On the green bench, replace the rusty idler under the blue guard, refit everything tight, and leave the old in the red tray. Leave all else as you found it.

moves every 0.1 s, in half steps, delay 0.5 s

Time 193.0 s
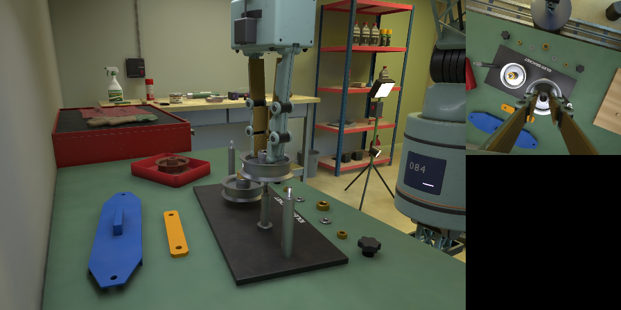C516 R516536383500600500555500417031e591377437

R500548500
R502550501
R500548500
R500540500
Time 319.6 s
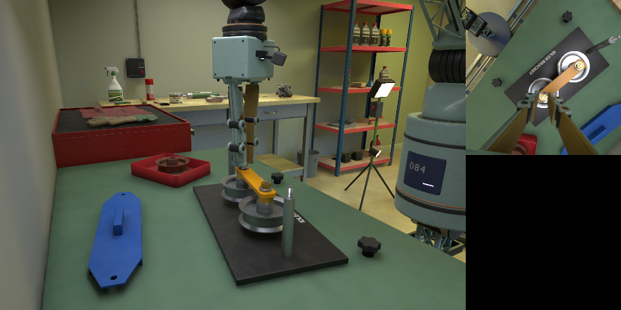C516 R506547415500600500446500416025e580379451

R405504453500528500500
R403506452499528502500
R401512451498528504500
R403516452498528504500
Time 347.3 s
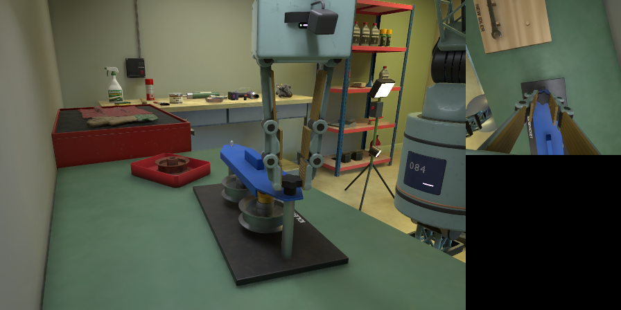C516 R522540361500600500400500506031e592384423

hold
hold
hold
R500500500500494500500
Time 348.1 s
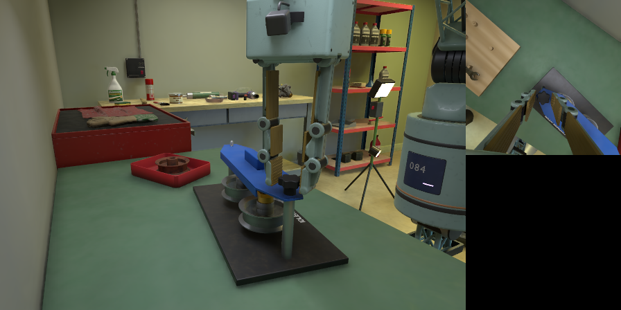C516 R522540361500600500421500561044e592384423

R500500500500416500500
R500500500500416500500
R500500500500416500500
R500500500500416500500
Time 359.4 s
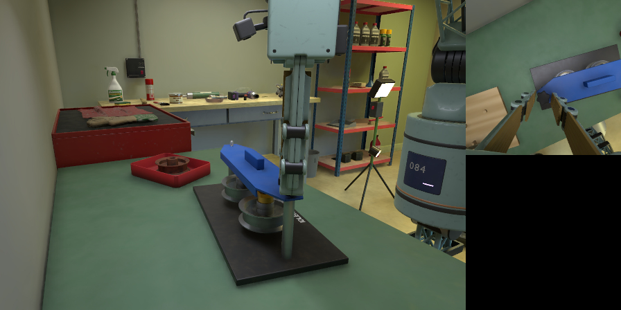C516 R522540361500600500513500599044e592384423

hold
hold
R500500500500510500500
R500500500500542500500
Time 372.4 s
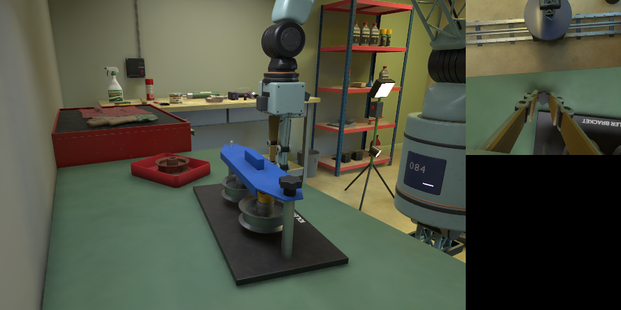C516 R531571452500600500525500403031e575378467

R496448498500426500500
R493444497501420498500
R491442496503418499500
R488440493500418500500
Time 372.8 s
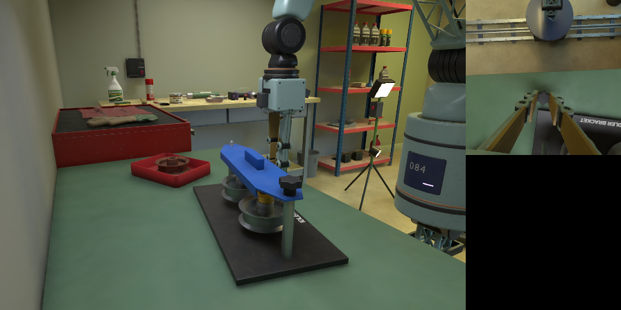C516 R531568452500600500530500405031e577376467

R486442492500418500500
R478444491500418500500
R473448487501418498500
R469450485501418498500
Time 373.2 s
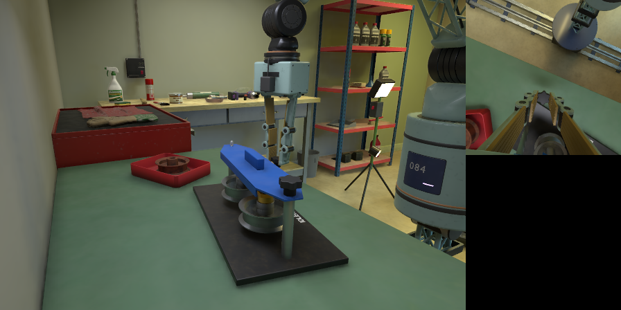C516 R531559452500600499567500426031e585369470

R464454483500418500500
R458462481499418502500
R453468477499418502500
R450478475500418500500
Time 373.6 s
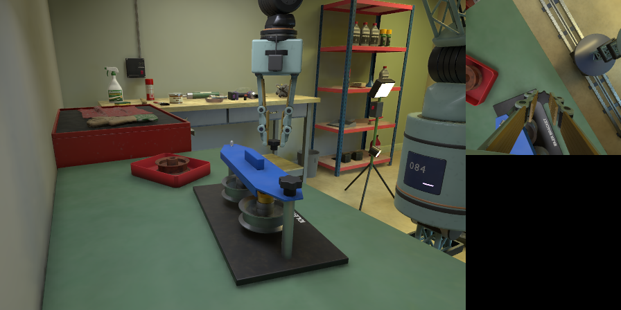C516 R528545450500600500599500484031e592364471

R448484474500418500500
R446490474497418501500
R446494474497418501500
R452502476498418504500
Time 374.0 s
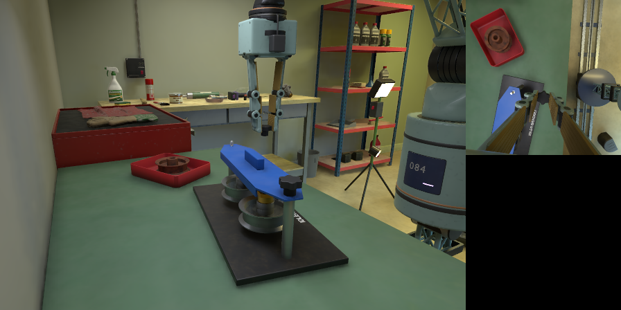C516 R520535447500600500590499543031e594362471

R460506482499422502500
R473508487498436504500
R482514491499456502500
R491516494499478502500
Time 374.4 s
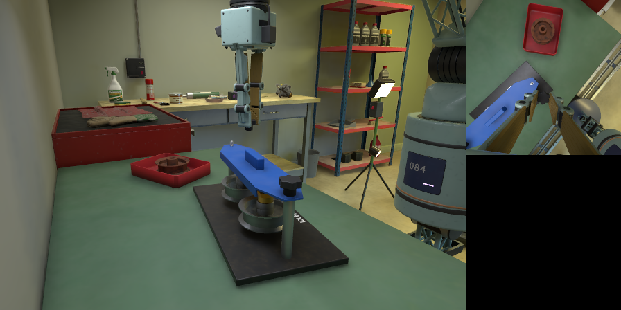C516 R510531442501600501550499587031e590366469

R496514498499492502500
R499510502
R500506500
R500504500
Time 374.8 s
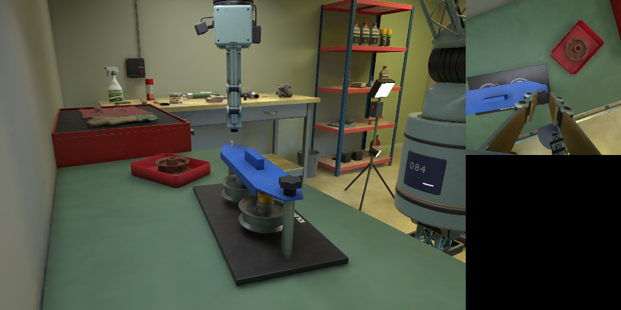C516 R501532438501600501498499600031e585370467

hold
hold
hold
R502504501
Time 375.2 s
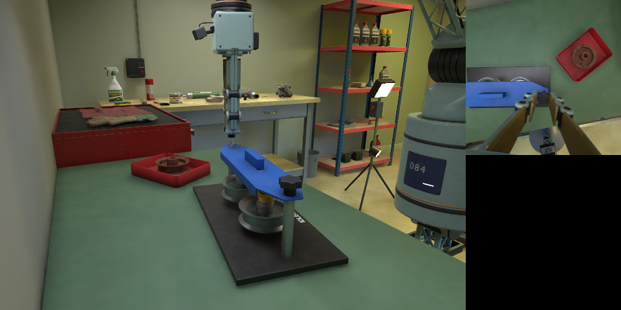C516 R500535437500600500487500599031e583371466

R502508501
R500514500
R500518500
R500518500
R500514500500506500500
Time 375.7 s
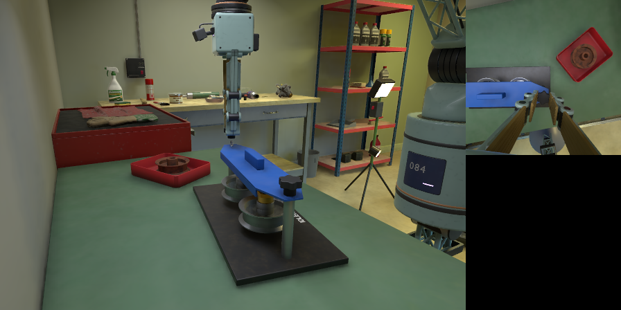C516 R500535437500600500487500599031e583372466

R500506500500536500500
R500502500500566500500
R500502500500584500500
R500502500500586500500
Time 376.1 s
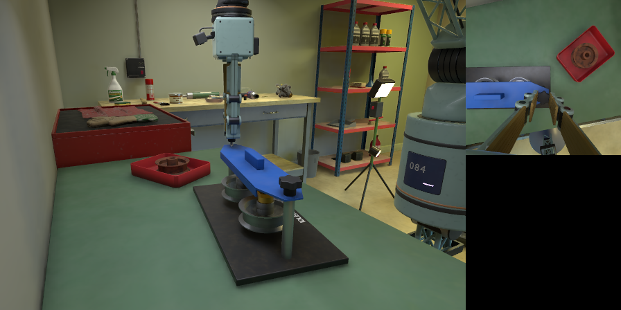C516 R500537437500600500487500599031e581373466

R500502500499586502500
R500502500499586502500
R500502500500586500500
R500502500500586500500
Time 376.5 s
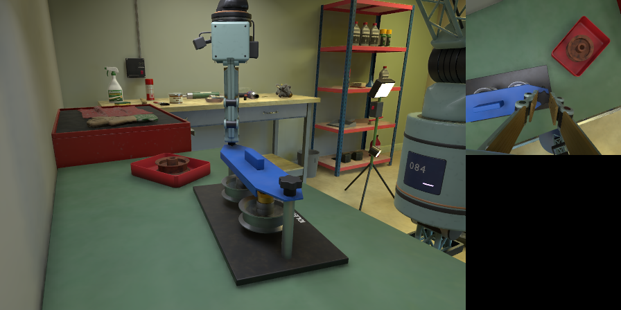C516 R500539437500600500512500599031e581373465

R500502500499586502500
R499502502499586502500
R500502500500586500500
R500502500500584500500
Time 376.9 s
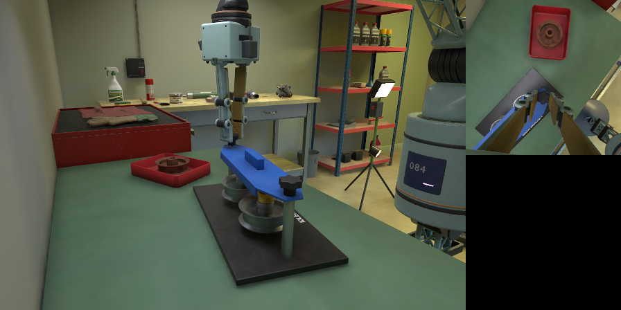C516 R500539437500600500567500574031e581373465

R500502500499582502500
R500502500500582500500
R500502500500584500500
R500502500500584500500
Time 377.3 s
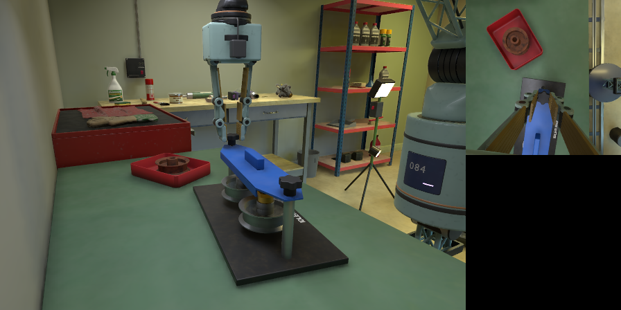C516 R500539437500600500598500520031e580374465

R502502501500582500500
R502502501502582501500
R502502501502582501500
R502502501500582500500
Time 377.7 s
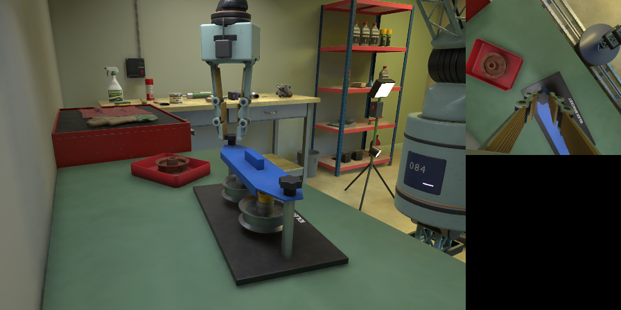C516 R500539437500600500595500468031e580374465

R502502501500582500500
R502502501502582501500
R502502501500582500500
R502502501500584500500
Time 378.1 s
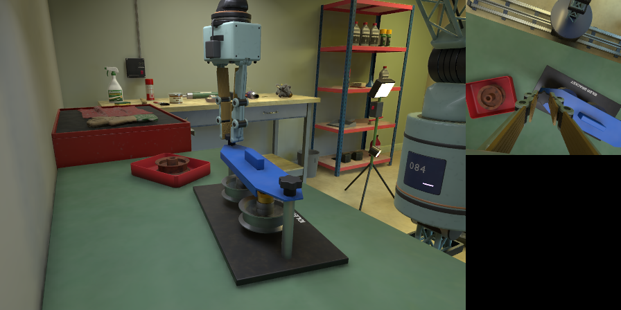C516 R500539437500600500553500415031e580373465

R500502500501584498500
R500502500500582500500
R501502498500582500500
R501502498501582498500
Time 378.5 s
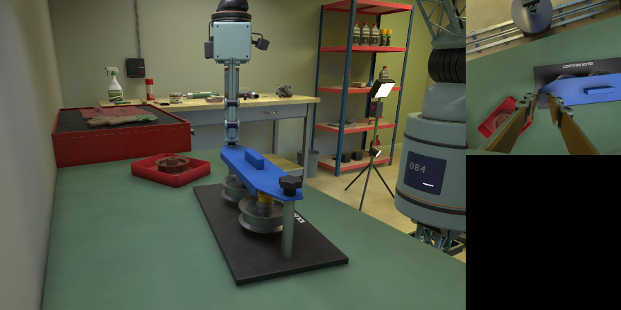C516 R500539437500600500496500400031e581373465

R500502500500584500500
R500502500500582500500
R500502500501582498500
R501502498500584500500
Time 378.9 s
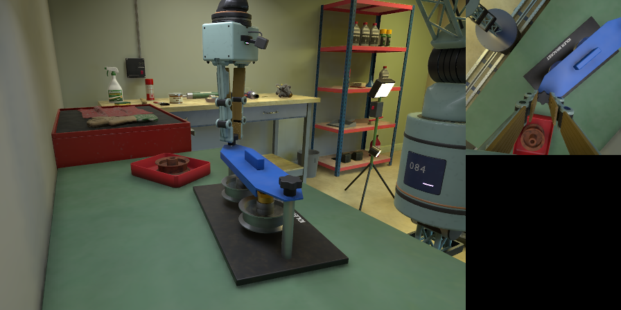C516 R500540437499600500440499420031e581373465

R501502498500586500500
R500502500498586499500
R500502500500586500500
R500502500500586500500
